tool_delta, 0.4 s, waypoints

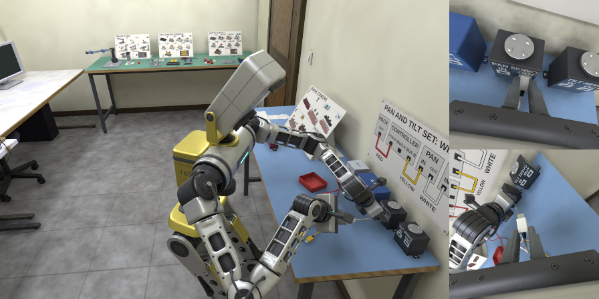R 366 670 683, 71 59 38, -12 64 -76, 16. L 573 774 796, 68 73 6, 8 1 -100, 16. Base. Camera 1627, -1 51 86, 100 2 0

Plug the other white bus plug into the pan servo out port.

R501500501500500500484 L500500500500500500515 B500500500
